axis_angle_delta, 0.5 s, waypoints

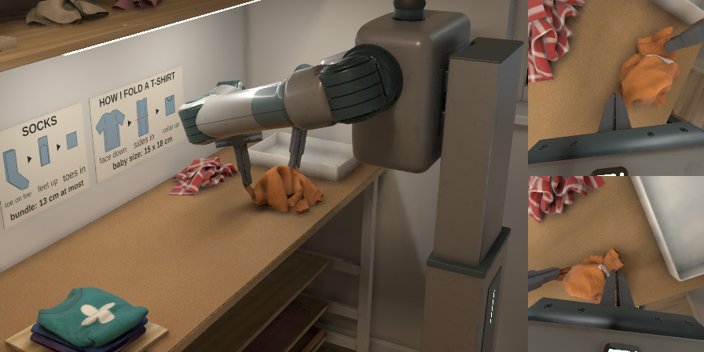R 496 -357 87, 8 14 -99, -58 -80 -16, 4. L 569 -202 79, -11 -14 -98, -86 -48 16, 2. Base. Camera -457 1507 892, 46 -81 -37, -87 -49 -1

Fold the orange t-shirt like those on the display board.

right position: -0.4 1.6 5.8; rotation: -0.21 0.01 0.98 15.4; gripper: 0.6
left position: -0.3 5.3 5.6; rotation: 0.29 -0.06 0.95 14.5; gripper: 0.0
base: 0.0 0.0 0.0
